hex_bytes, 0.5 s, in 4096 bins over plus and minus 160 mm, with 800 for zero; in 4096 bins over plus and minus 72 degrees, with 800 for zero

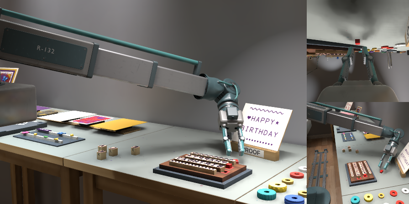R 238 341 1293, 1 64 -77, 100 0 1, 24. Base. Camera 381, 0 15 99, 100 0 0

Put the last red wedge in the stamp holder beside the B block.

8887FF883800800800ED4800800800
